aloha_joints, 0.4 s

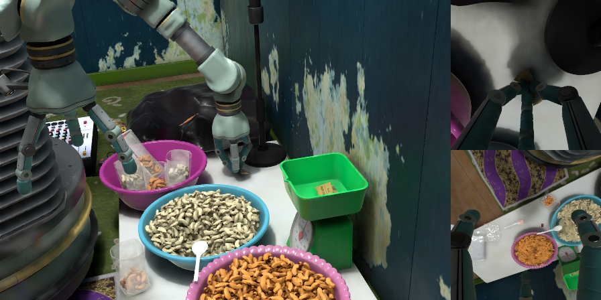R joints 51 -3 -67 80 92 -128 26, 444 84 428, 0 0 -100, 0 100 0, 142, tips 0 -82 147, 71 41 147, -71 41 147. L joints 7 44 -32 34 86 -49 -116, 238 582 129, 0 1 -100, 13 99 1, 1, tips 0 15 146, 6 -1 148, -5 -1 148. Torso joints 18. Camera 1097 -217 777, -66 60 -46, 70 71 -8
[0.126, 0.764, -0.560, 0.589, 1.504, -0.850, -2.031, 0.01, 0.000, 0.015, 0.146, 0.006, -0.001, 0.148, -0.005, -0.001, 0.148, 0.883, -0.056, -1.176, 1.399, 1.600, -2.241, 0.453, 1.00, 0.000, -0.082, 0.147, 0.071, 0.041, 0.147, -0.071, 0.041, 0.147, 0.018]

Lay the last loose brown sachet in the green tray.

[-0.073, 1.032, -0.574, 1.142, 1.456, -0.935, -1.583, 0.01, 0.000, 0.009, 0.144, -0.007, 0.004, 0.140, 0.007, 0.004, 0.140, 0.883, -0.056, -1.176, 1.399, 1.600, -2.241, 0.453, 1.00, 0.000, -0.082, 0.147, 0.071, 0.041, 0.147, -0.071, 0.041, 0.147, 0.019]
